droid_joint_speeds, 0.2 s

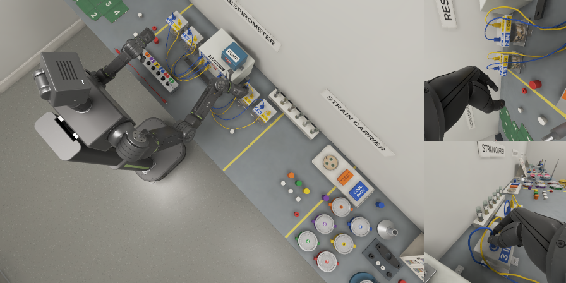R joints 32 9 -20 67 -30 -68 123, 677 -275 148, 68 5 -73, 6 -100 0, 0, tips 13 33 105, 13 47 106, 6 37 60, -8 34 53, -18 33 48. L joints -2 12 -9 123 -25 -76 -17, 472 295 193, 15 69 -71, -98 21 0, 12, tips 12 -22 104, 13 -57 105, 5 -36 62, -8 -34 55, -18 -33 49. Torso joints 858. Base. Camera 216 -497 1428, 9 10 -99, 73 -68 0

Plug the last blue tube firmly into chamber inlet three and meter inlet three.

[-0.03, 0.00, -0.01, -0.05, -0.03, 0.06, 0.06, 1.00, -0.002, -0.012, 0.009, -0.002, 0.015, 0.009, -0.002, 0.000, -0.009, 0.000, 0.000, -0.007, 0.001, 0.003, -0.008, 0.01, 0.00, 0.00, -0.01, 0.00, 0.00, 0.00, 0.85, 0.000, 0.000, 0.000, 0.000, 0.000, 0.000, 0.000, 0.000, 0.000, 0.000, 0.000, 0.000, 0.000, 0.000, 0.000, 0.000, 0.000, 0.000, 0.00]
